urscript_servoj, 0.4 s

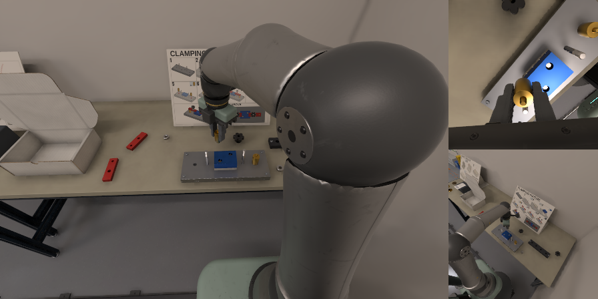R joints -44 9 -26 105 4 67 61, 449 152 127, 0 0 -100, -71 -71 0, 23. Torso joints 417. Camera 11 147 547, 66 -2 -75, -4 -100 0
servoj([-0.7673, 0.1557, -0.4583, 1.8389, 0.0744, 1.1634, 1.0700])
rq_move(202)
set_torso([0.417])

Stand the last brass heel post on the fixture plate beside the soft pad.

servoj([-0.8764, 0.1434, -0.3744, 1.8072, 0.0594, 1.2021, 1.2690])
rq_move(223)
